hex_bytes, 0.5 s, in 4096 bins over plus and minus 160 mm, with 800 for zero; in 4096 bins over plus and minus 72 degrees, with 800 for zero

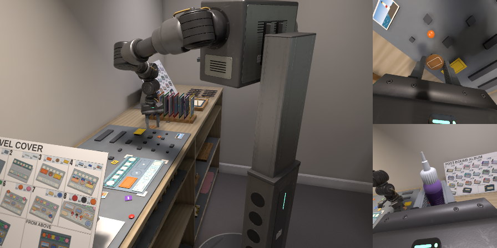R 76 254 1614, -97 14 19, 19 0 98, 32. L -178 551 1329, -1 100 1, -96 0 -28, 43. Base. Camera 1467, 0 38 93, 100 0 0

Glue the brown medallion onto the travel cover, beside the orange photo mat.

800800800800800800FFFDF5A287B47F87FE782A33800800800
